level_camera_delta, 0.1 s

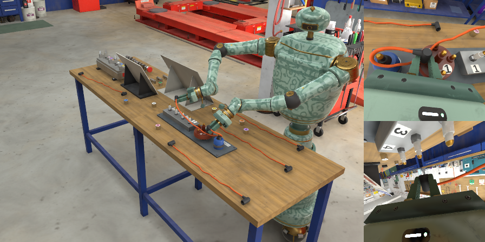R -28 897 1889, -94 35 2, -2 0 -100, 21. L 149 967 1646, -75 59 -31, -36 2 93, 21. Base. Camera 1038, 0 48 88, 100 0 0

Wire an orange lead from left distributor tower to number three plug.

R498515500499500500490 L500501500500500500479 B500500500
